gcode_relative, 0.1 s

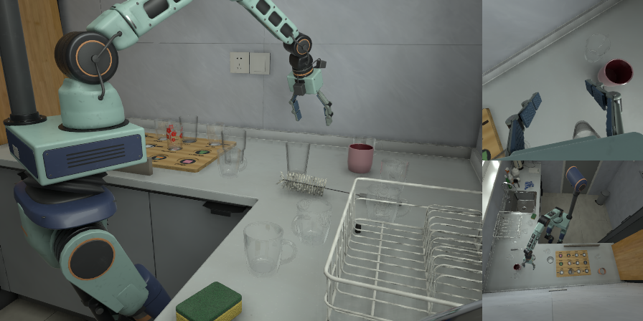R 766 -19 162, 45 10 -89, 20 -98 -1, 105. Base. Camera -273 -868 447, 61 73 -31, 76 -65 -1

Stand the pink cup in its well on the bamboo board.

G91 G1 X8.6 Y-22.1 Z-2.0 A0.1 B0.4 C-3.2 S104.8
